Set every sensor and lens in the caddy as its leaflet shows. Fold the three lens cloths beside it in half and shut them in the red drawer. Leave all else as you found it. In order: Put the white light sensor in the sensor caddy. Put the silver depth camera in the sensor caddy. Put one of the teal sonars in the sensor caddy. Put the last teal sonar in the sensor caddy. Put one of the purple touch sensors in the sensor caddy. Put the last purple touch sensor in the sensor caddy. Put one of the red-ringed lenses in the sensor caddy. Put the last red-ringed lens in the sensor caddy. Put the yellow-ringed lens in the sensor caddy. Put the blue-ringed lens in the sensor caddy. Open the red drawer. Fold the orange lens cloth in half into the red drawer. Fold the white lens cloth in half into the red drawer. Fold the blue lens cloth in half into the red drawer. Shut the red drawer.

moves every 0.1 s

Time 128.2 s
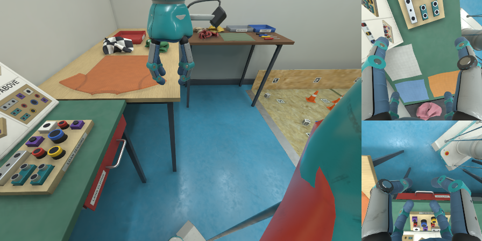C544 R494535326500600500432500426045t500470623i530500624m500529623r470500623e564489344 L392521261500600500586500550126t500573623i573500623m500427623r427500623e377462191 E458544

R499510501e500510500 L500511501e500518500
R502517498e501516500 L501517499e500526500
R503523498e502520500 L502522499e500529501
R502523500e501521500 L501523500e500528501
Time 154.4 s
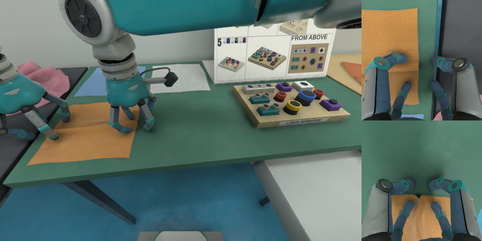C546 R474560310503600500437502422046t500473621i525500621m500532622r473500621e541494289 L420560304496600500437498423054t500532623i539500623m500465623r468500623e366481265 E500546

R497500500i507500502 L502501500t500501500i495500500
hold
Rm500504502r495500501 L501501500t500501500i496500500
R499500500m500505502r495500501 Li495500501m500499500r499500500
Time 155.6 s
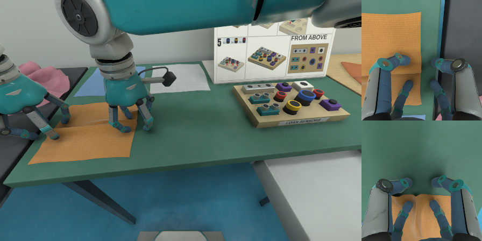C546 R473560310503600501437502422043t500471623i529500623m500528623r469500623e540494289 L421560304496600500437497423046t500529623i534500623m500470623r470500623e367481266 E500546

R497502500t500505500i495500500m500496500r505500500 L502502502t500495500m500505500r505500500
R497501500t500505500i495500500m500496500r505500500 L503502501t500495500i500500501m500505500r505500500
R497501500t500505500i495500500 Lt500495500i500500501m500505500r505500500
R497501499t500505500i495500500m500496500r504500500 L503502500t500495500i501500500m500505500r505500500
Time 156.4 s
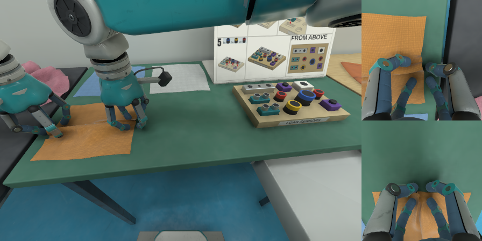C546 R471560310503600501437502423024t500483623i518500623m500521623r477500623e538494288 L422560305496600501437498423025t500517623i532500622m500479623r481500623e368482267 E500546

Rt500505500i495500500m500495500r505500500 L503502498t500495500i502500501m500504500r505500500
Rt500505500i495500500m500496500r505500500 L503502498t500495500m500504500r506500500
Rt500505500i494500500m500495500r505500500 Lt500495500m500504500r506500499
Rt500505500i494500500m500495500r506500500 L503502498t500495500m500504500r506500499
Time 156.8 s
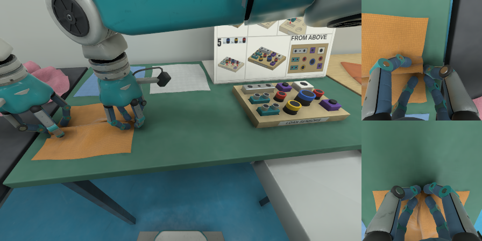C546 R470560310502600501437502422014t500489623i513500624m500517623r481500624e537494288 L423560305496600501437498423015t500511623i531500622m500482623r487500624e368482268 E500546

R501502499t500505500i494500500m500495500r501500500 L502502498t500495500m500504500r506500499
Rt500505500i494500500m500494500 Lt500495500m500504500r505500500
Rt500506499i494500499m500494499 Lt500495499m500504500r505500500
Rt500506499i492500501m500499499 Lt500494499m500505500r505500500
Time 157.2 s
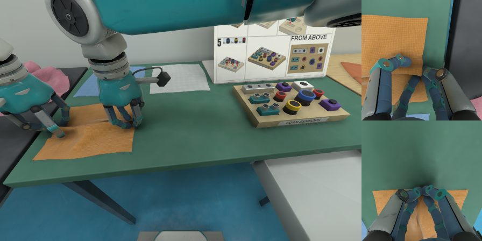C546 R470560310502600501437502422005t500494624i508500624m500513624r482500624e537493288 L423560305496600501437498423007t500506624i531500622m500486623r491500624e369483268 E500546

Rt500507499i492500500 Lt500494499m500505500r501500499
Ri491500500m500499500r502500500 Lt500494500m500505500r501500499
Rt500513492i482500489m500485493r515500493 Lt500494499m500505500
Rt500523483i467500477m500473483r528500483 Lm500506499
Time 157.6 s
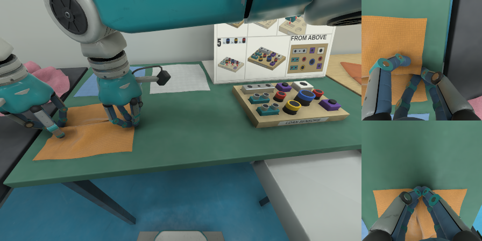C546 R470559310503600501437502422001t500494626i505500627m500509622r485500622e537493288 L423560305495600500437497422000t500503625i533500623m500490624r490500624e369482268 E500546

Rt500529477i458500466m500468475r532500476 Lm500506499
Rr526500480 Lm500507500
Rt500527479 Lm500508501
Ri458500465m500473476 Lt500491495i493500498m500509495r509500495
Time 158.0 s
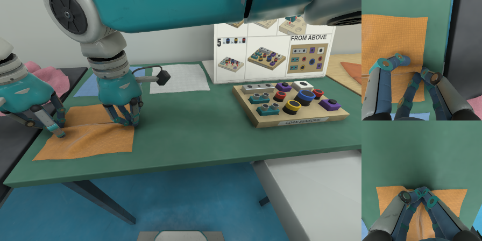C546 R470559310503600501437502422000t500496624i505500627m500505621r491500620e537493288 L424560305496600501437498423000t500504626i534500623m500495625r490500624e369482268 E500546

Lt500481488i479500493m500520484r523500486
Lt500473480i468500486m500529472r533500475
Lt500472478i472500485m500533469r534500471
R501504500 L500502498i484500491
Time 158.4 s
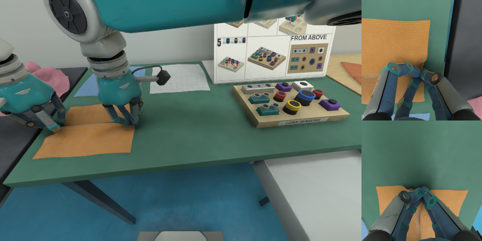C546 R470559310503600501437502422000t500496624i505500627m500505621r491500620e537493288 L424560305496600501437498423000t500502624i511500615m500495623r493500623e369483268 E500546

Li489500494r533500472
hold
R501503500 L500501498
hold
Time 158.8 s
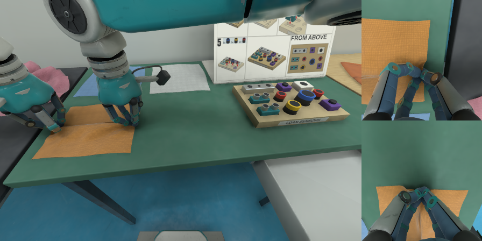C546 R470559310503600501437502422000t500496624i505500627m500505621r491500620e537493288 L424560305496600501437498423000t500502624i511500615m500495623r493500623e369483268 E500546

L500500499m500533470
R501502500
L500500499
hold
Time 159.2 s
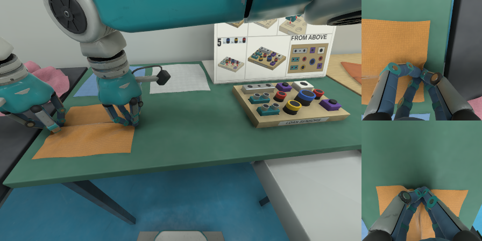C546 R470559310503600501437502422000t500496624i505500627m500505621r491500620e537493288 L424560305496600500437498423000t500502624i511500615m500495623r493500623e369482268 E500546

hold
hold
hold
hold
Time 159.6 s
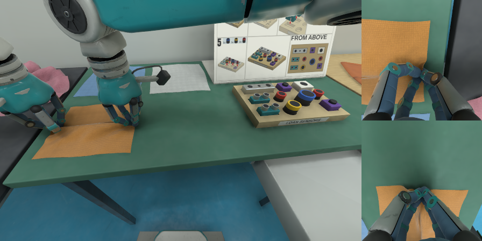C546 R470559310503600501437502422000t500496624i505500627m500505621r491500620e537493288 L424560305496600500437498423000t500502624i511500615m500495623r493500623e369482268 E500546

hold
R501501500 L500499499
R501499500 L500497499
R501496500 L500494499
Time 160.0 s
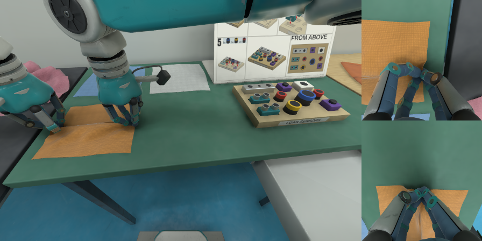C546 R470559310503600501437502422000t500496624i505500627m500505621r491500620e537493288 L424560305496600500437498423000t500502624i511500615m500495623r493500623e369482268 E500546

R501493499 L500492500
R501491499 L500491500
R501490499 L500490499
R500490500r524500481 L499490499
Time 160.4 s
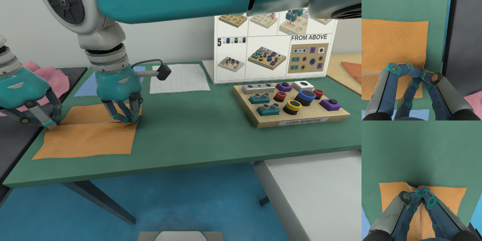C546 R471557310503600501437502422000t500497624i505500627m500505621r493500619e538492289 L424557305496600500437498423000t500502624i511500615m500495623r493500623e368480267 E500546

R500490499 L500490500
R500491499m500472476r523500482 L500491500
R500492499 L500491499
R500493499t500524480i464500462 L500493499
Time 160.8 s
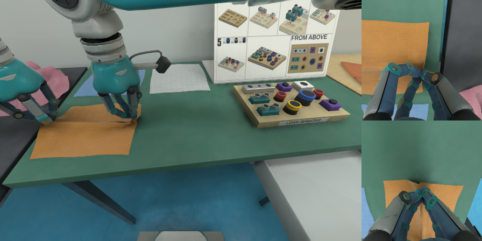C546 R471553310503600501437502422000t500497624i505500627m500505621r493500619e539490290 L424553304496600500437498423000t500502624i511500615m500495623r493500623e367478267 E500546

R500495499 L500495500
hold
Rt500519486i471500475m500479484r516500489
Rt500512492i480500485m500488492r508500495
Rt500505496i490500493m500498498r498500500
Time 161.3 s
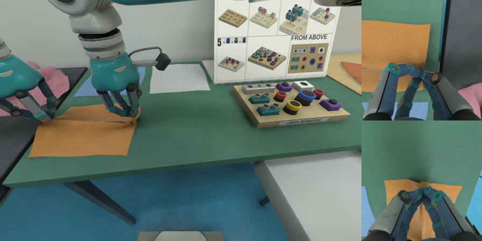C546 R471552310503600501437502422000t500496623i507500625m500505621r492500619e539490290 L424552305496600500437498423000t500502624i511500615m500495623r493500623e367478267 E500546

Rt500503497i493500495m500500499r496500502 L500499499
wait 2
Ri492500496m500499500
L499500499
Rt500500499i498500499m500501503r500500502
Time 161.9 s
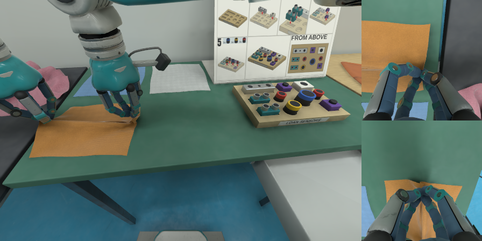C546 R471552310503600501437502422000t500495623i508500625m500507621r489500621e539490290 L423552305496600500437498423000t500502624i511500615m500495623r493500623e367478267 E500546

L500499499
Rm500499502r502500502
Rt500497501i502500501m500501501r497500502
Rt500482506i524500506m500517506r479500506
Rt500458507i558500501m500536506r451500504
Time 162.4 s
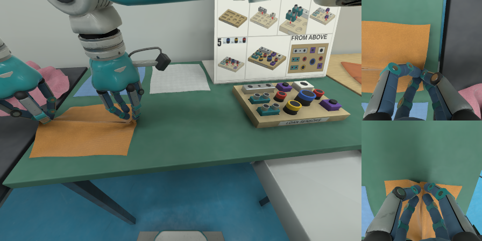C546 R471552310503600501437502422020t500483627i521500630m500516628r477500628e539490290 L423552304496600500437498423000t500502624i511500615m500495623r493500623e367478267 E500546

Rt500447502i574500487m500557500r426500487
Rt500458497i559500481m500546496r438500481
Rt500473494i534500483
Rt500484494i515500490m500516494
